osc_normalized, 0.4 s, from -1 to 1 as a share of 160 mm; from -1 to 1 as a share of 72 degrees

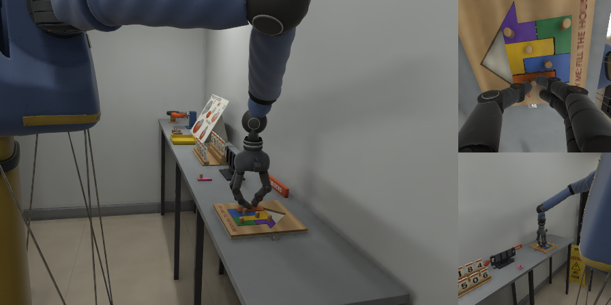R 581 -377 893, 4 3 -100, -91 41 -2, 10, tips 0 -16 177, 15 11 177, -15 20 178. Base. Camera -12 -1251 1321, 49 84 -25, 87 -49 5

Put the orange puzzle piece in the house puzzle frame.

[-0.001, 0.003, -0.023, 0.000, 0.000, 0.000, 1.00, 0.000, -0.021, 0.009, 0.000, 0.014, 0.013, 0.000, 0.000, 0.000, 0.000, 0.000, 0.000]
